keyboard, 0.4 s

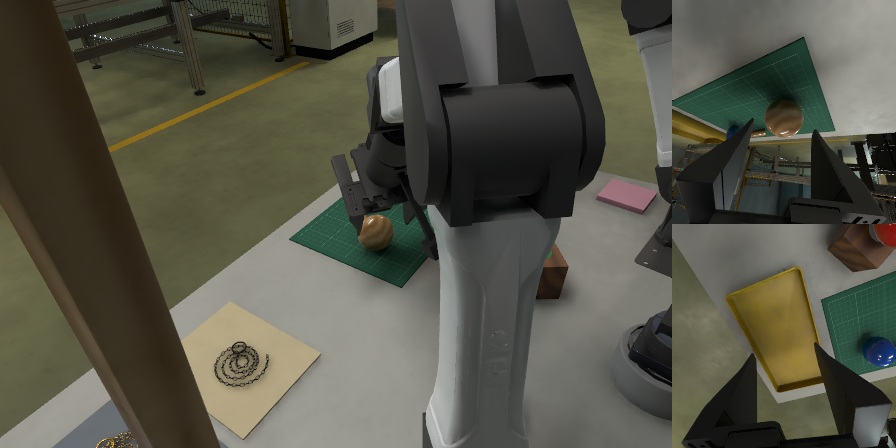R 277 364 823, 3 100 0, -72 2 -69, 75. L 47 417 574, -14 85 51, -96 0 -27, 75. Camera 485, -3 58 81, 100 6 0

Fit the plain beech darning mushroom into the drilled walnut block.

L> a8 f31 w21
